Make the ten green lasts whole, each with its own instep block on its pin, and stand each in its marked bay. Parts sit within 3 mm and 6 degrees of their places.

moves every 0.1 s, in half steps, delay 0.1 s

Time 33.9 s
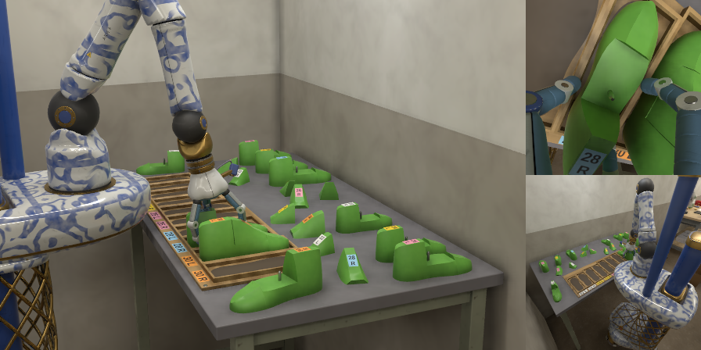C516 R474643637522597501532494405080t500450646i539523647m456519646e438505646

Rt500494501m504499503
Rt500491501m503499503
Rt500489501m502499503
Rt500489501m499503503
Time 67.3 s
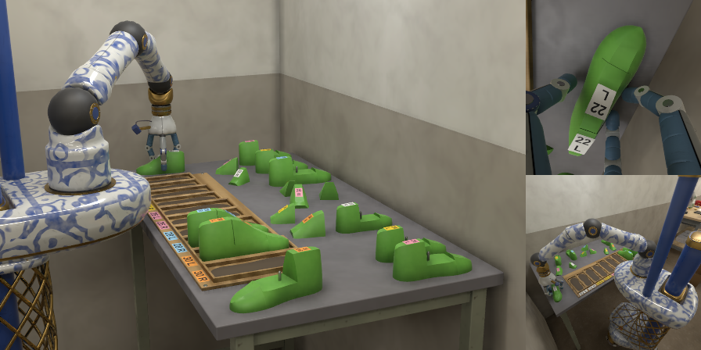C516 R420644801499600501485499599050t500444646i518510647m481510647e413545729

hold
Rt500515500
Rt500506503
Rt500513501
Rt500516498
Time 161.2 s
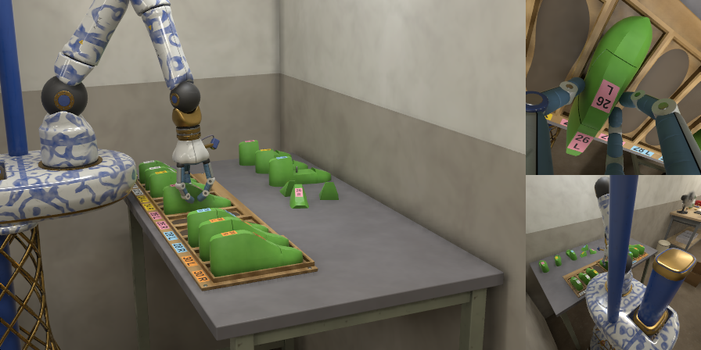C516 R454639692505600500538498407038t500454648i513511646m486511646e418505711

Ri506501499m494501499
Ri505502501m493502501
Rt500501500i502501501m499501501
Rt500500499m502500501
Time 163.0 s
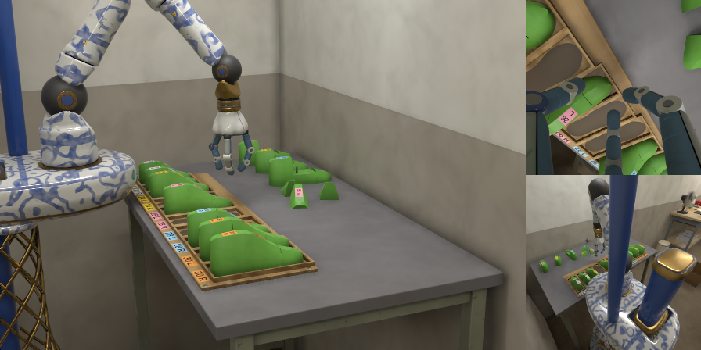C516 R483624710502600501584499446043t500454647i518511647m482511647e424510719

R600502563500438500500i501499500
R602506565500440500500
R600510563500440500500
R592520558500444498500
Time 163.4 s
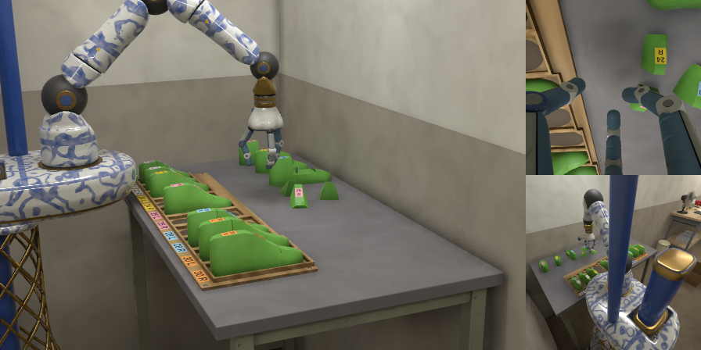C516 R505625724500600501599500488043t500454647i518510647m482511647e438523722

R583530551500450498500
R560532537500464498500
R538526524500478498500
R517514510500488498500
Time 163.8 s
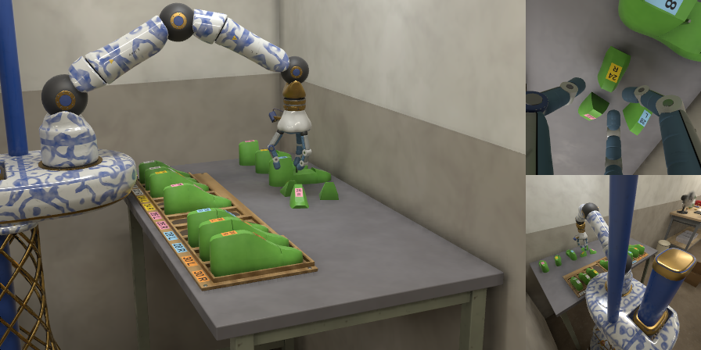C516 R520630733499600500598501519043t500454647i518510647m482511647e446536724

R506504503
hold
hold
Rt500486499i495498501m505497501
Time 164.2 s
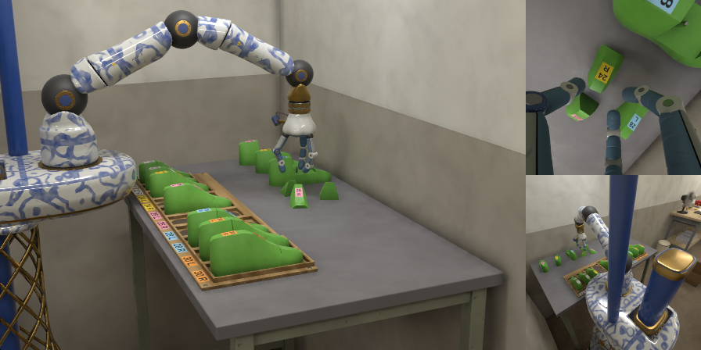C516 R522631734500600500597500524043t500454647i518510647m482511647e448539724

hold
Ri495497500m505497500
Ri494497499m505496499
Rm504497499
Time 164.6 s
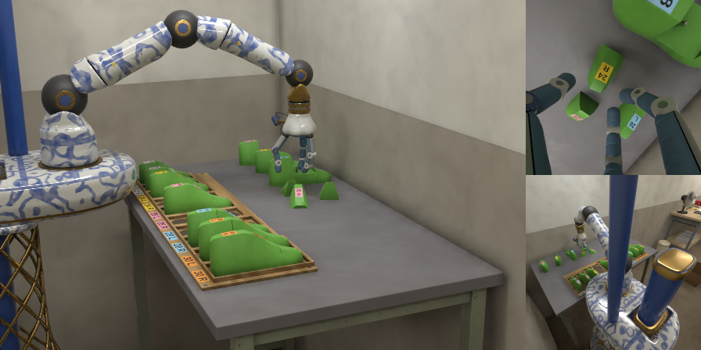C516 R522631734500600500597500524045t500441647i514508648m486509648e448539724

hold
Ri499499500
hold
hold
R502518500502502500500
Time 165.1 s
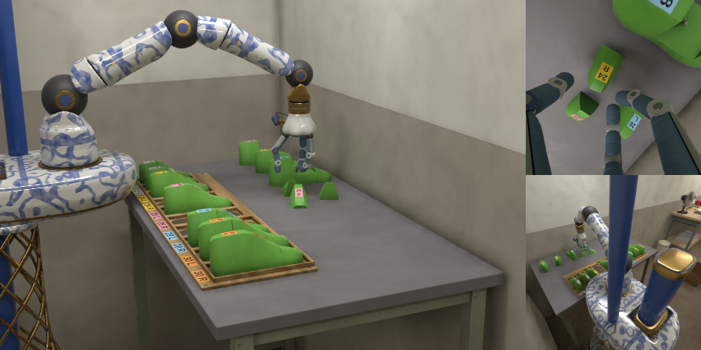C516 R522632734500600500597500524039t500440646i510506647m490506647e448539724

R502538500502504500500
R502556498
R500564498
R498554500
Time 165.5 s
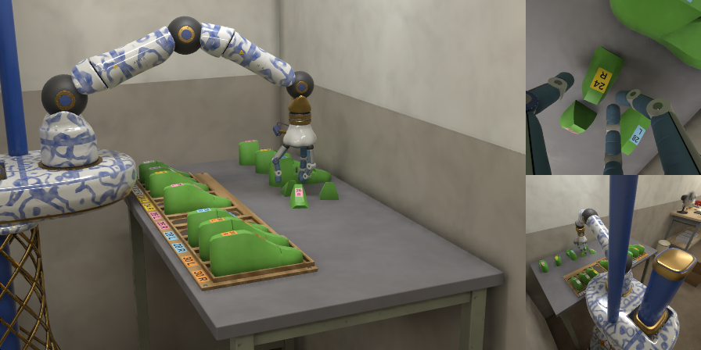C516 R523642734500600501597500522039t500440646i510506647m490506647e451545724

R498534500
R498516500
hold
hold
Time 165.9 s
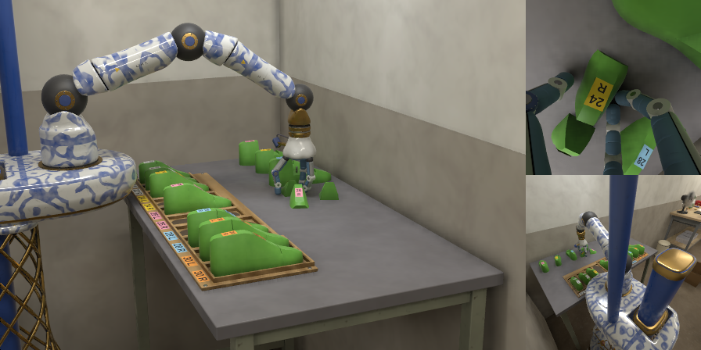C516 R522647734500600501597500522039t500440646i510506647m490506647e452547724

hold
Rt500517500
Rt500508503
Rt500513501
Rt500517498
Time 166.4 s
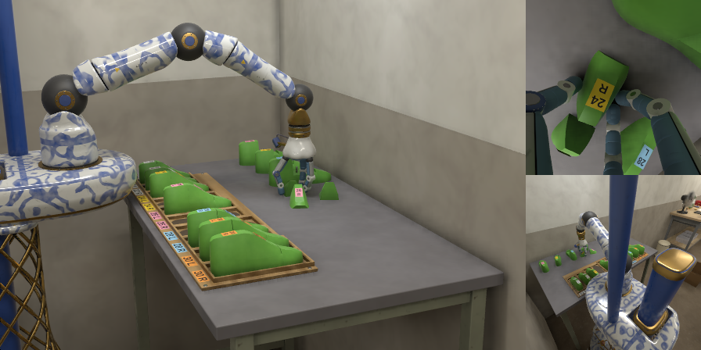C516 R522647734500600501597500522032t500451649i510506647m490506647e452547724

Rt500520497
Rt500520496i500499499
Rt500519495i500494498m499495499
Rt500519495i500490497m500491498
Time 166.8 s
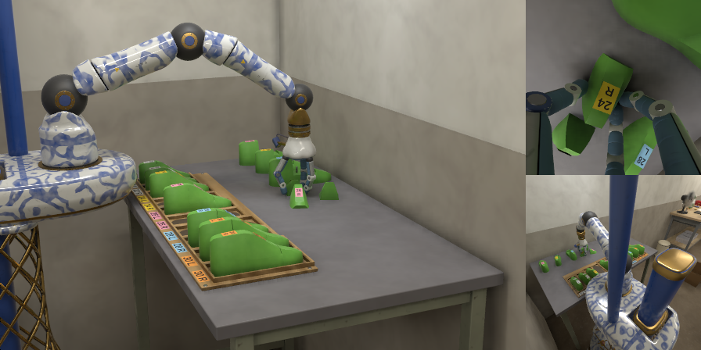C516 R522647734500600501597500522031t500460647i510511647m490511648e451547724

Rt500519494i498489496m502489496
Rt500518495i496488496m504488496
Ri495487495m505488495
hold
R500496500
R500472500
R500440502
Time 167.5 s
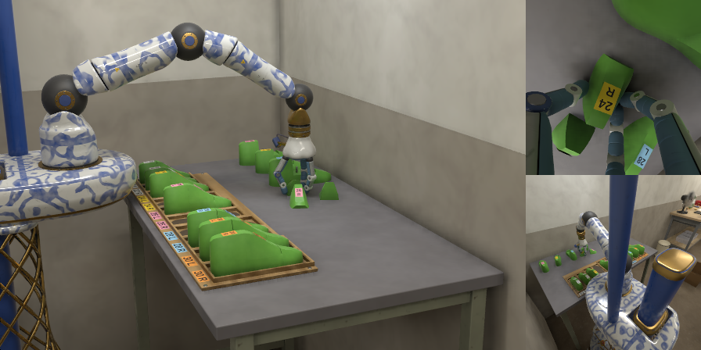C516 R522647734500600501597500522031t500460647i510511647m490511647e451547724

R497412508500508500500
R494402519500520500500
R490426541500538500500
R483458563500554500500
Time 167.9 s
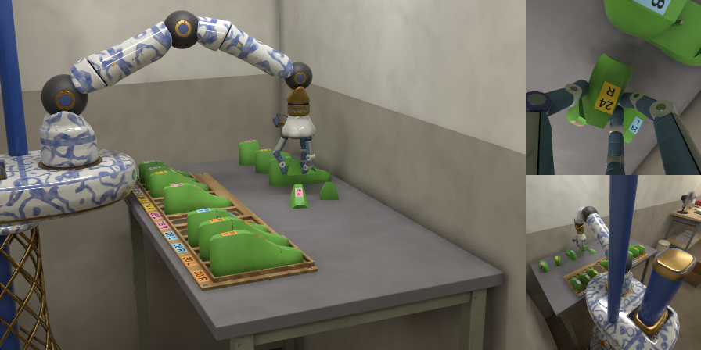C516 R522630736501600501599499515030t500460647i510511647m490511647e447538725

R482484574500566500500
R479494580498572498500
R479498582498574498500
R477500584500574500500
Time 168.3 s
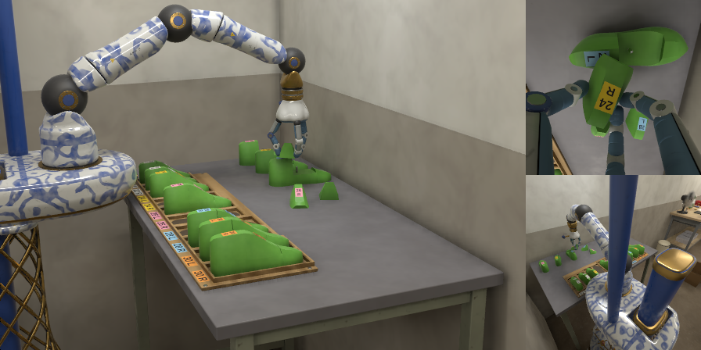C516 R518625751502600500595498469030t500460647i510511647m490511647e442536735

R477500582500574500500e480522558
R479500582498574500500
R479500582498574500500
R479500580498574500500
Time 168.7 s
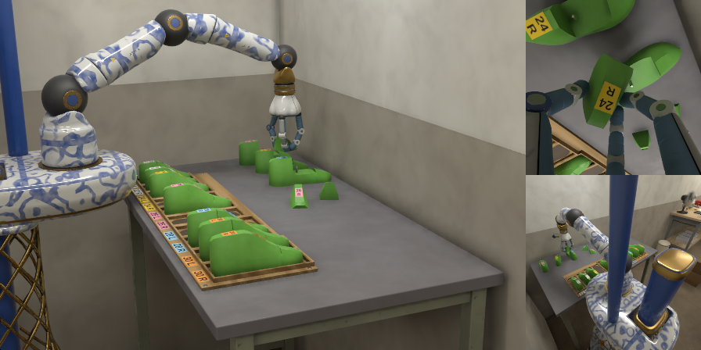C516 R513625771502600498559497420030t500460647i510511647m490511647e437542750

R480502576498570500500
R481508568500562500500
R487512549500546500500
R493512527500528500500
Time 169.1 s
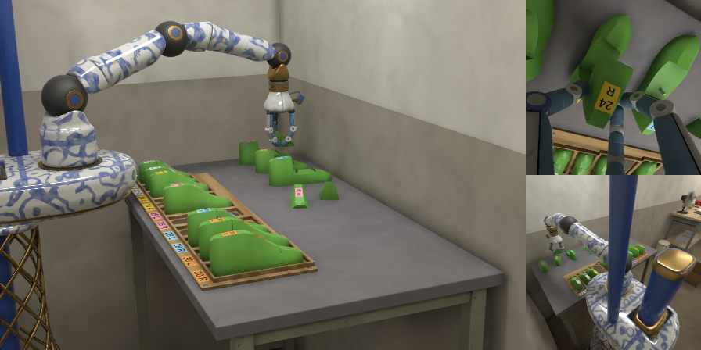C516 R509626785500600497519497402030t500460647i510511647m490511647e436549755

R497506514500512500500
hold
hold
R500500498
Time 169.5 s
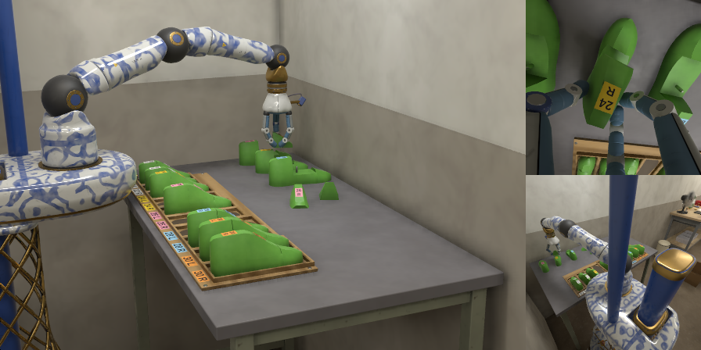C516 R508627789500600496506496400030t500460647i510511647m490511647e436552757

R502502498
R506514499500502496500
R508526499499504494500
R506530501
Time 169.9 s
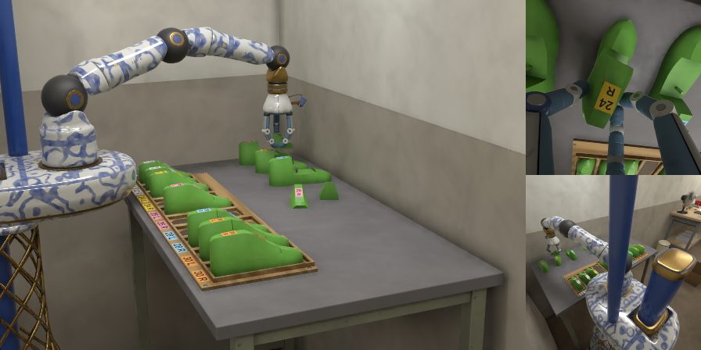C516 R509628789501600496505496400030t500460647i510511647m491511647e436552757

R502526500
R500514500
hold
hold
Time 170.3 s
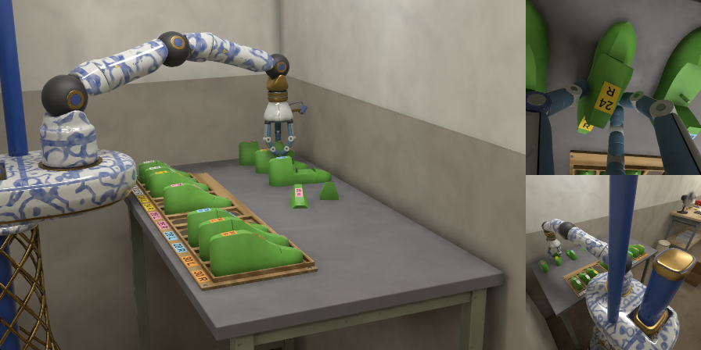C516 R509634789502600496504496400030t500460647i510511647m490511647e436555758

hold
R496504498
R494512497500500498500
R496516500
R498516500
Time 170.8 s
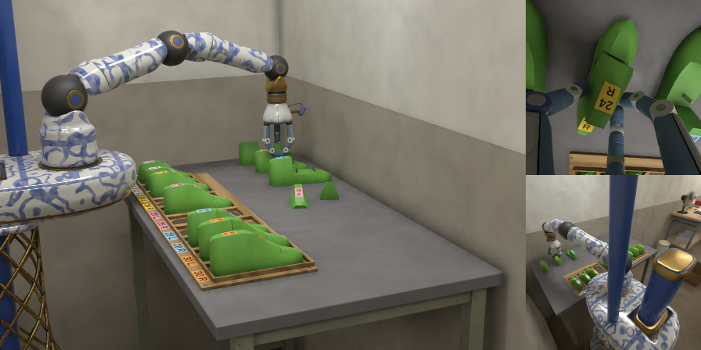C516 R509636789503600496504496400030t500460647i510511647m490511647e435554759

R500518500
R500518500
R500516500
R500512500
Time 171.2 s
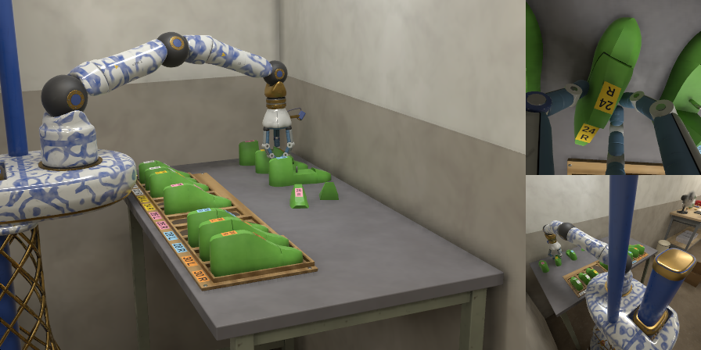C516 R509640789503600496504496400030t500460647i510511647m490511647e436556759

R500506500
hold
hold
Rt500483501i504503500m495503500
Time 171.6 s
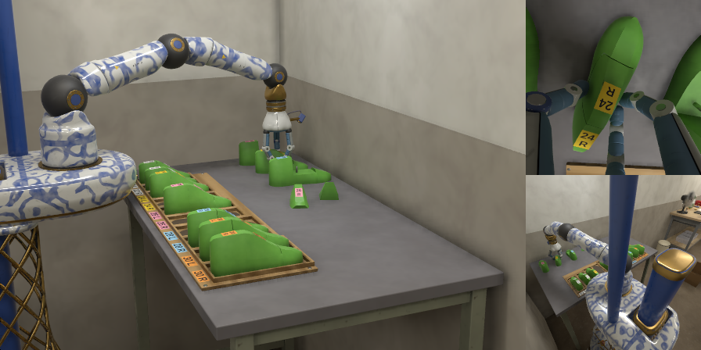C516 R509641789503600496504496400030t500460647i510511647m490511647e436556759

Rt500484500
Rt500485500i504503500m496503500
Rt500486498i505503500m495503500
Rt500494499i505501500m495501500
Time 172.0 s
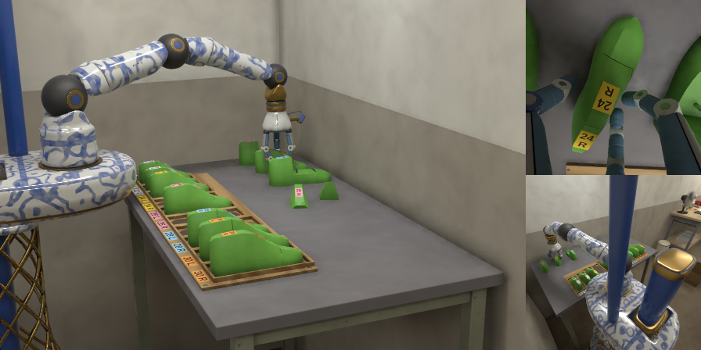C516 R509641789503600496504496400049t500442647i514513647m486514646e436556759

Rt500499499i505499500m495499500
Rt500503500
Rt500503500i502498500m498498500
hold
hold
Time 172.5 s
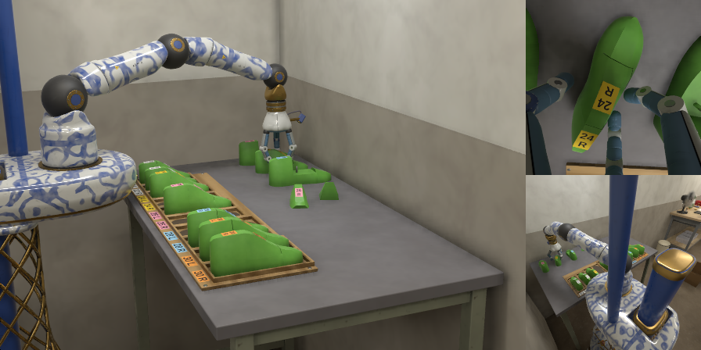C516 R509641789503600496504496400053t500442646i519512647m481512647e436556759

R501506492506502501500m499499500
R501512488512504503500m498498500
R501516490m499499500
R500516498
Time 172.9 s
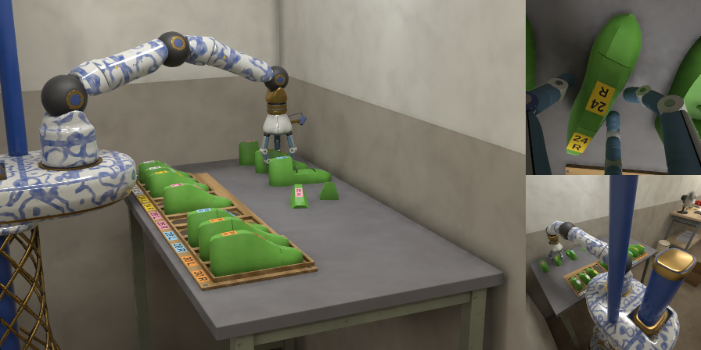C516 R509643788502600501502501400053t500442646i519511647m480511647e437555757

R498510502
hold
R500500500
Ri501500500
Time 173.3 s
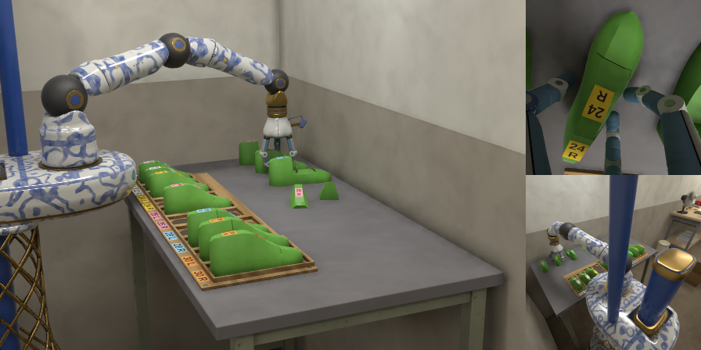C516 R509644788502600501503501400053t500442646i519511647m480511647e437556758

Rt500515500
Rt500513502
Rt500509503
Rt500516499
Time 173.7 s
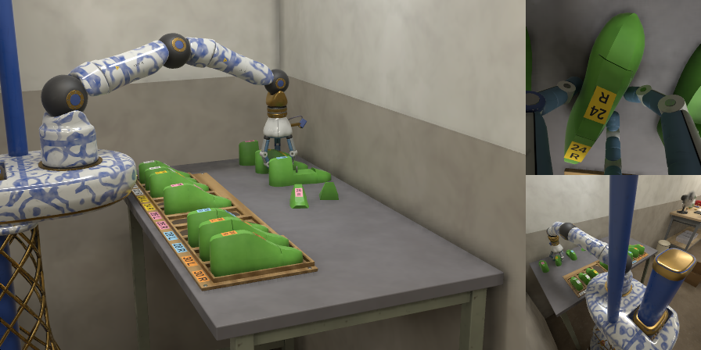C516 R509644788502600501503501400047t500452648i520512647m480511647e437556758

Rt500519497i500499500m501500500
Ri499497500
Ri499493499m501496499
Ri499489498m501491499
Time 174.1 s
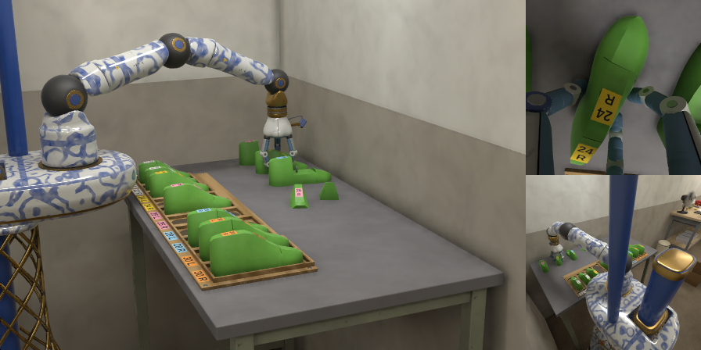C516 R509644788502600501503501400046t500458648i520516647m480515647e437556758

Ri497487497m501489498
Ri495486496m502488497
hold
hold
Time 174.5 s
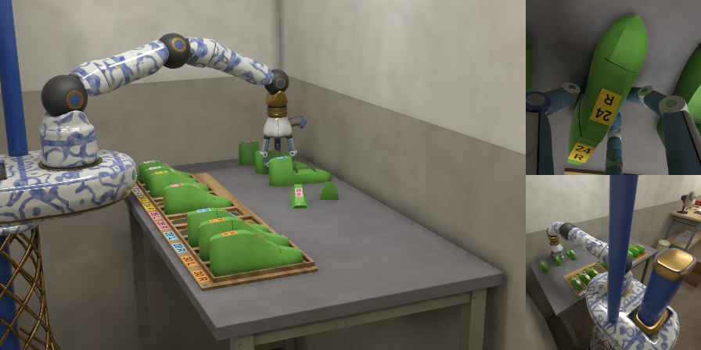C516 R509644788502600501503501400045t500456648i520514647m480512647e437556758

R491470487
R479438472500498500500
R459406449500494500500
R443394428500492500500
